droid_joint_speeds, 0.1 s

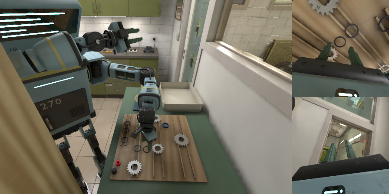R joints 130 -12 -82 73 108 -8 67, 322 356 579, 3 100 2, -54 0 84, 29. L joints 94 45 -95 91 -95 81 -55, 498 266 58, 0 0 -100, -98 21 0, 53. Torso joints 507. Base. Camera 854 -62 688, -62 55 -55, 66 75 1

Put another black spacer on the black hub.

[-0.01, 0.00, 0.01, 0.00, 0.00, -0.01, -0.01, 0.73, -0.11, -0.10, -0.07, -0.18, -0.06, -0.06, -0.58, 0.52, 0.000, 0.000, 0.000, 0.00]
